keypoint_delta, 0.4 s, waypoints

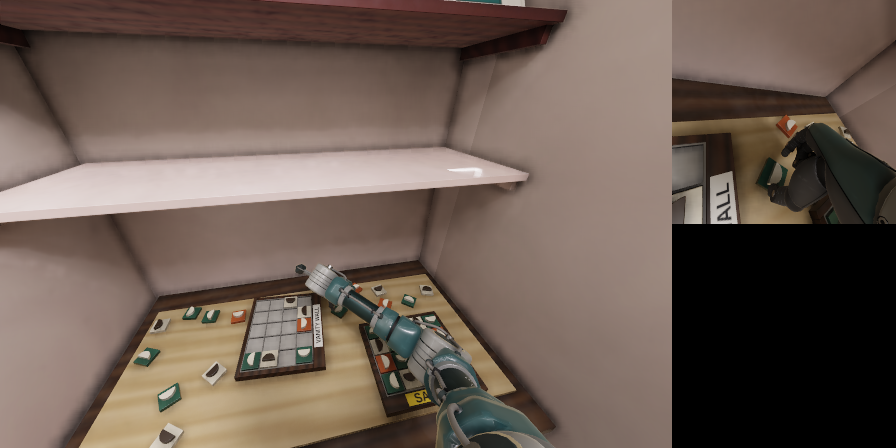R 7 634 557, -1 100 1, 58 0 81, 27, tips 15 17 124, 15 76 126, 6 43 74, -10 40 66, -22 39 60. Base. Camera 692, 0 49 87, 100 0 0

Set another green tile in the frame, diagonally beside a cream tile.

R500503500503500503498500495t500500500m500500500r500500499l500500500 B500501500
